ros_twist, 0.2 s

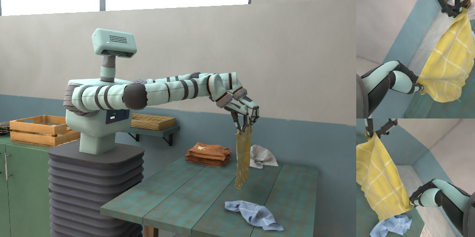R 665 -47 1082, 9 0 -100, 95 30 8, 0, tips 14 41 104, 19 48 105, 3 42 105. L 667 163 1084, 9 11 -99, -96 28 -6, 0, tips 12 -32 105, 17 -42 105, 4 -38 105. Base. Camera 931 -1255 1324, -39 91 -16, 92 40 3

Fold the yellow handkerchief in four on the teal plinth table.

right_twist: {linear: {x: 0.070, y: 0.001, z: 0.000}, angular: {x: -0.01, y: -0.07, z: -0.04}}
right_gripper: {position: 0.000}
right_thumb: {thumb_x: 0.000, thumb_y: 0.000, thumb_z: 0.000}
right_index: {index_x: 0.000, index_y: 0.000, index_z: 0.000}
right_middle: {middle_x: 0.000, middle_y: 0.000, middle_z: 0.000}
left_twist: {linear: {x: 0.071, y: 0.001, z: 0.000}, angular: {x: 0.00, y: -0.06, z: -0.04}}
left_gripper: {position: 0.000}
left_thumb: {thumb_x: 0.000, thumb_y: 0.000, thumb_z: 0.000}
left_index: {index_x: 0.000, index_y: 0.000, index_z: 0.000}
left_middle: {middle_x: 0.000, middle_y: 0.000, middle_z: 0.000}
cmd_vel: {linear: {x: 0.000, y: 0.000}, angular: {z: 0.00}}
